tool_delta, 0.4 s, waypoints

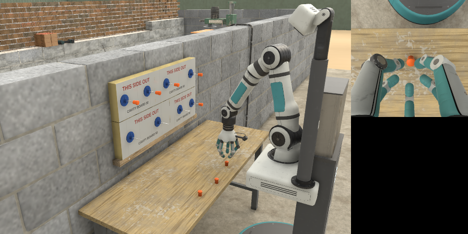R 268 808 1551, -1 100 2, -100 -1 -7, 42, tips 0 -29 146, 27 -9 147, 17 23 146, -17 24 146, -28 -9 146. Base. Camera 882, -1 35 94, 100 2 0

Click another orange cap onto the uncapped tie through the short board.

R503499509501502500501t500501500i498501500m500499500r501499500l501501500 B500500500
